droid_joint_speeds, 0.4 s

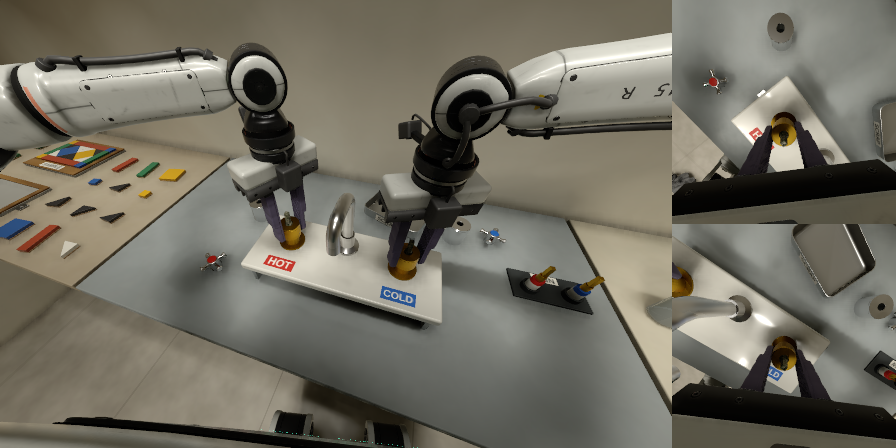R joints 119 29 -110 111 -68 77 62, 395 -100 110, 0 0 -100, 21 -98 0, 40. L joints 103 33 -93 101 101 -92 -64, 445 125 110, 0 0 -100, 75 -66 0, 40. Torso joints 273. Base. Camera 150 7 442, 69 6 -73, 9 -100 0

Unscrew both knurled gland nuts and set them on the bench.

[-0.23, 0.06, 0.26, 0.00, -0.16, 0.19, -2.16, 0.79, 0.12, -0.01, -0.16, 0.00, 0.08, 0.11, 2.22, 0.79, 0.003, 0.000, 0.000, 0.000]
